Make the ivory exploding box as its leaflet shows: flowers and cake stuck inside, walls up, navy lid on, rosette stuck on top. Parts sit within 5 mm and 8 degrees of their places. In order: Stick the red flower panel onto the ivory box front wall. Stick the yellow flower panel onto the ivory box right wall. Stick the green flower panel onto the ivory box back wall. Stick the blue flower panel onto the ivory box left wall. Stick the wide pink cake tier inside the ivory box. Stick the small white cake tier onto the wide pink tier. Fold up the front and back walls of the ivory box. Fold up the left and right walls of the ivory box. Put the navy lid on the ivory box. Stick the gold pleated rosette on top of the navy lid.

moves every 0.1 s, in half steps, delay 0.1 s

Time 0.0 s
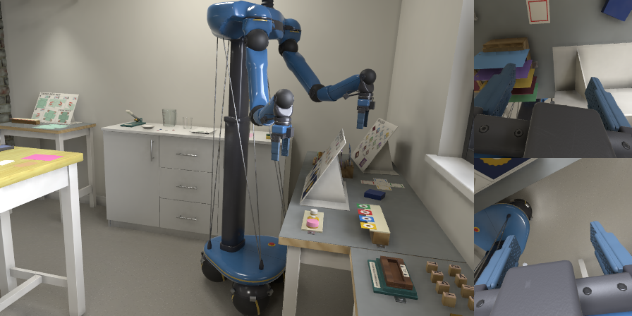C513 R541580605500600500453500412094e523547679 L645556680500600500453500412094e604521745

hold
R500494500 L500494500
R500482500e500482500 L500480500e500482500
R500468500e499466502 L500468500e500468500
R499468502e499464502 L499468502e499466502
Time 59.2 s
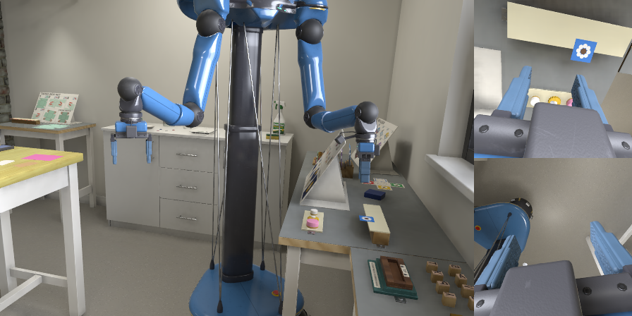C513 R413574536500600500404500470094e452540601 L608588552504600493476494403055e579541634

L480566432509500506500
L484552446508500505500
L489536462504500502500
L494518480
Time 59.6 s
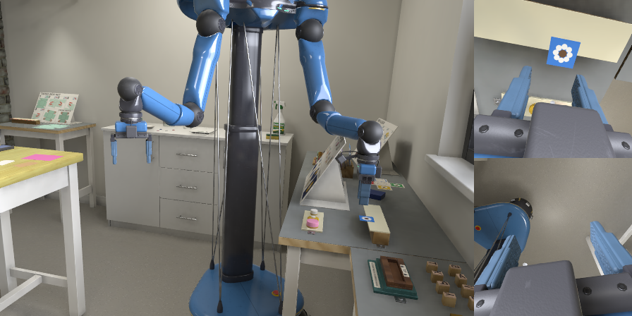C513 R413574536500600500404500470094e452540601 L604601539500600500476500403055e582534617

hold
hold
hold
L500500500
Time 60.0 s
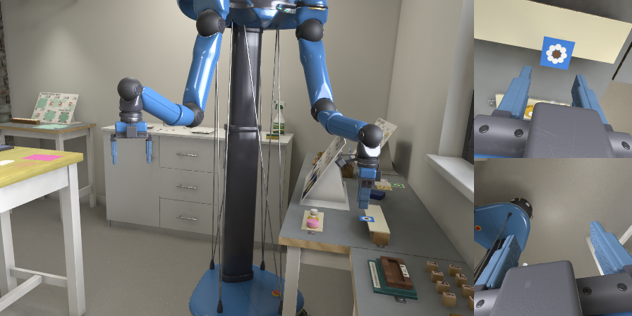C513 R413574536500600500404500470094e452540601 L603603538500600500476500403055e582533614

hold
L499510498
L499528498
L500538500
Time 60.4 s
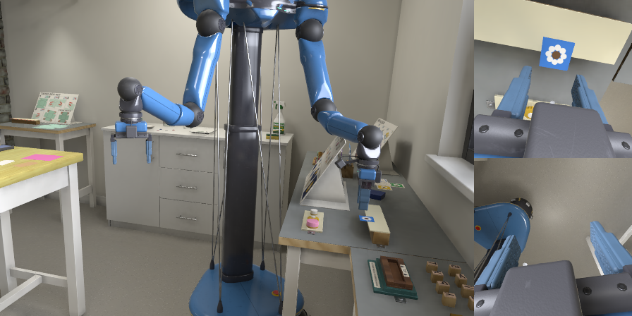C513 R413574536500600500404500470094e452540601 L603605537500600499476500403055e582532614

L500540500
L500534500
L500526500
L500514500
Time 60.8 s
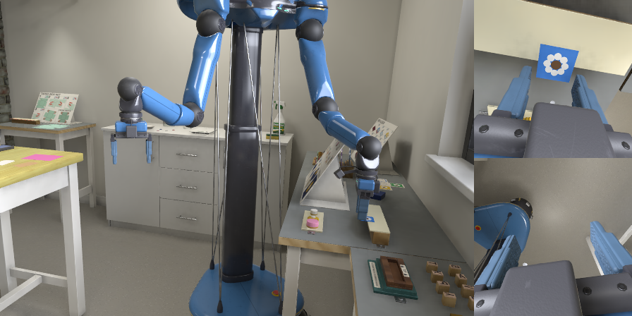C513 R413574536500600500404500470094e452540601 L603613537500600500476500403055e583531611

L500506500
hold
hold
L498498501500500500488
hold
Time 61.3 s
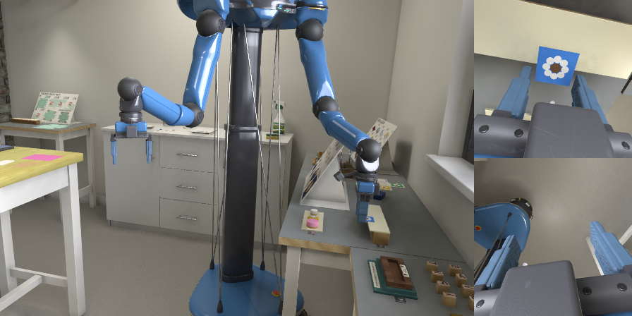C513 R413574536500600500404500470094e452540601 L603614537500600499476500403055e583530611

hold
hold
hold
L501500502501500502496
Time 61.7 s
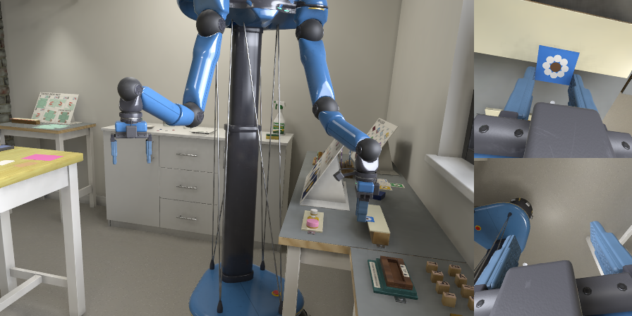C513 R413574536500600500404500470094e452540601 L603614537500600499476500403046e583530611

hold
hold
hold
L500474500
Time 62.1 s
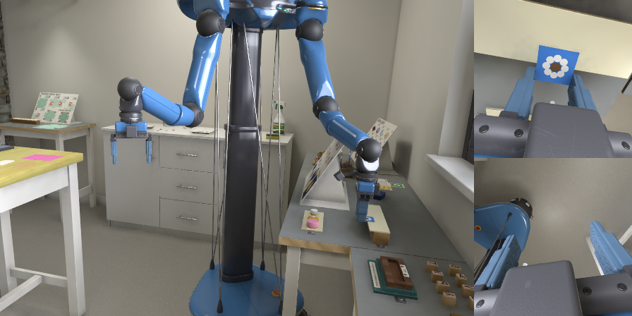C513 R413574536500600500404500470094e452540601 L603614537500600500476500403045e583530610

L503446501500502500500
L513426506500504500500
L525414510500508500500
L534410519500510500500
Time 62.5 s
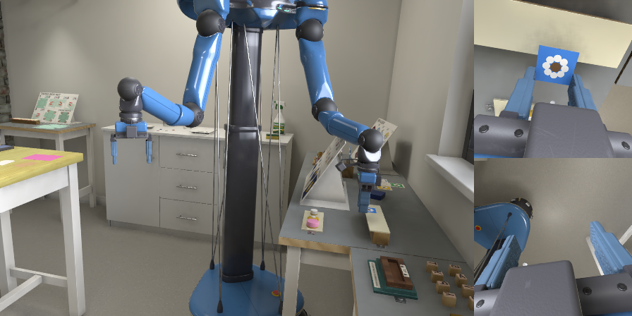C513 R413574536500600500404500470094e452540601 L604604538500600499475499403045e583532614

L541412531502510499500
L545430554502512499500
L546450575503514501500
L544466591503520501500
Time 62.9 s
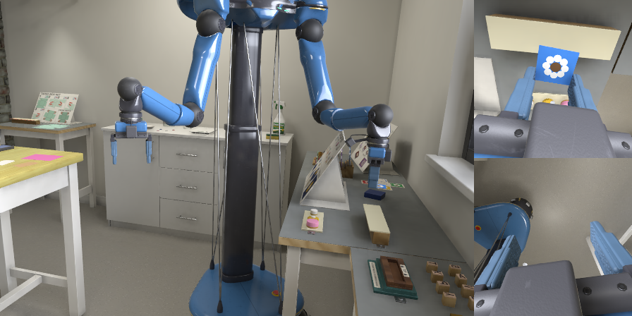C513 R413574536500600500404500470094e452540601 L613586545500600499467499406045e585535620

L541478597500524500500
L539490601500524500500
L539496601502524499500
L539498601502522499500
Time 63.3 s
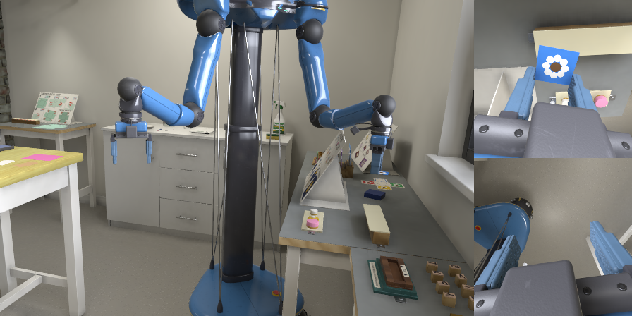C513 R413574536500600500404500470094e452540601 L622580566500600499452499412045e584541634

L537500602502520499500
L535502601502520499500
L535504601503520501500
L537504602503520501500
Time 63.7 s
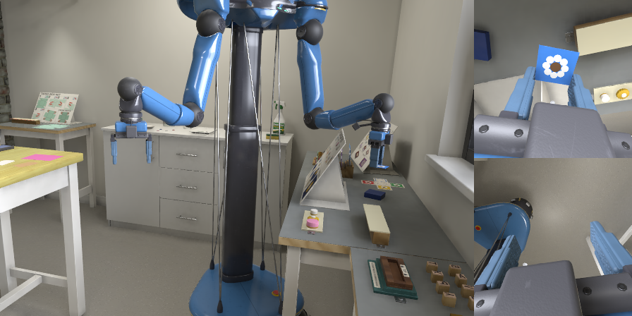C513 R413574536500600500404500470094e452540601 L630580588500600499438499421045e580544647

L537502602502520499500
L536502603502518499500
L535502601502518499500
L536502600502520499500
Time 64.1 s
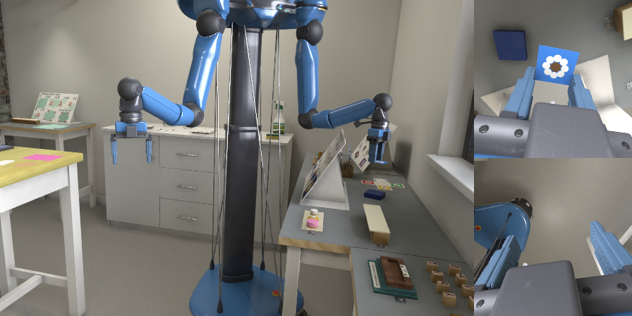C513 R413574536500600500404500470094e452540601 L638581610500600499428499431045e576545655

L537502602502520499500
L537504602502520499500
L537504602502520499500
L536502603502520499500
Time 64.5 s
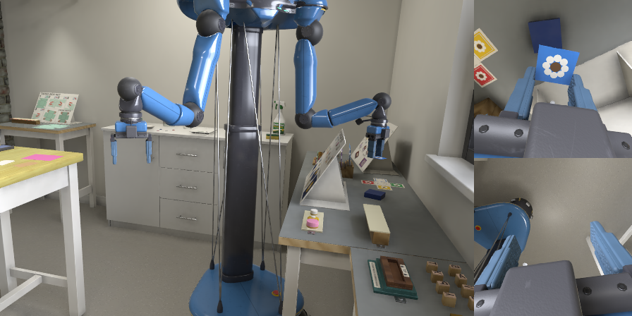C513 R413574536500600500404500470094e452540601 L646581633500600499418499443045e573545658

L536502603502520499500
L537502602502520499500
L537502602502518499500
L538502604502518499500
